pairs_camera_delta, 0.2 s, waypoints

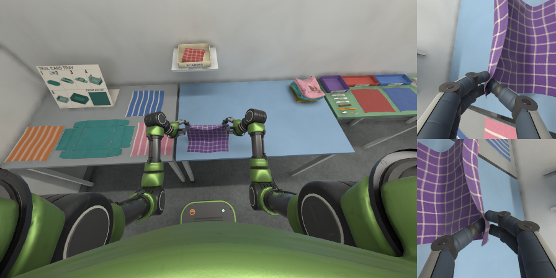R 101 -88 885, -54 -24 81, -2 -95 -30, 0, tips 0 -6 143, 12 6 145, -12 7 145. L -130 -79 879, 50 -27 82, 2 95 30, 0, tips 0 7 147, 12 -4 147, -12 -5 148. Base. Camera 1673, 0 -48 -88

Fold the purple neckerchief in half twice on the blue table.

R: position x=-1 y=-20 z=+18 rotation rx=-1.1 ry=+0.2 rz=-0.1 grip=+1 thumb thumb_x=+0 thumb_y=+1 thumb_z=-1 index index_x=+0 index_y=-2 index_z=-1 middle middle_x=+0 middle_y=+0 middle_z=+0 | L: position x=-1 y=-20 z=+18 rotation rx=-1.0 ry=-0.1 rz=-0.2 thumb thumb_x=+0 thumb_y=-10 thumb_z=-4 index index_x=+0 index_y=+6 index_z=-3 middle middle_x=+0 middle_y=+8 middle_z=-3 | base forward=+0 left=+0 turn_left=+0.0
